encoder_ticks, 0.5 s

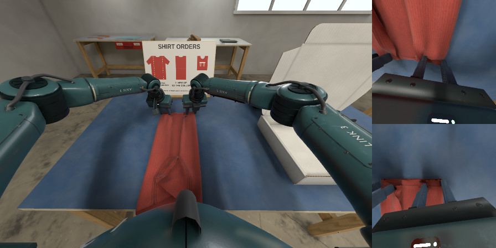R joints 90 9 -101 55 -94 61 -141, 655 -28 26, 36 13 -92, 20 -98 -6, 35. L joints 94 21 -108 64 -88 57 -146, 651 111 25, 35 -14 -93, 21 98 -6, 35. Torso joints 290. Base. Head 0 42. Camera 113 0 425, 74 0 -67, 0 -100 0
3076,2145,893,2678,973,2739,443,35,3121,2281,819,2777,1047,2692,384,35,290,0,0,2048,2048,2526

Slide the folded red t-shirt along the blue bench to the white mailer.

3068,2143,890,2675,969,2731,444,35,3112,2278,817,2771,1044,2685,383,35,290,0,0,2048,2048,2527
